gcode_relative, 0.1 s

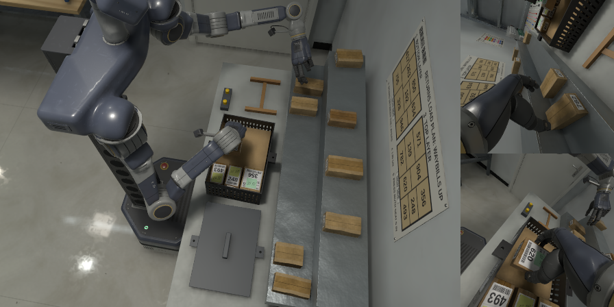R 333 17 151, 0 0 -100, 4 100 0, 65, tips 15 6 125, 24 85 125, 7 86 126, -10 43 56, -22 42 51. L 577 369 189, 50 -8 -86, 4 100 -7, 81, tips 15 1 125, 24 -95 126, 6 -95 126, -10 -40 66, -22 -39 59. Base. Camera 448 -649 1312, -8 47 -88, 98 18 0

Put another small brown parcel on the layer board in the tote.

T1 G91 G1 X0.8 Y0.3 Z-0.6 A0.0 B0.0 C0.0 S49.9
T2 G91 G1 X3.4 Y3.9 Z-6.3 A1.1 B-0.3 C0.3 S81.4
